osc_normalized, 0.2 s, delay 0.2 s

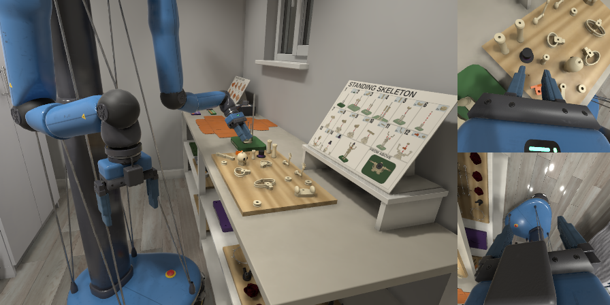R 306 -235 138, -1 0 -100, -38 -92 0, 94. L 286 508 99, 65 -18 -73, -23 -97 3, 35. Base. Camera 709 -600 466, -39 85 -35, 90 43 2

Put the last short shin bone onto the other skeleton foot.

[0.000, 0.000, 0.000, 0.000, 0.000, 0.000, -1.00, 0.041, -0.045, -0.021, 0.007, -0.032, -0.070, 0.25, 0.000, 0.000, 0.000]
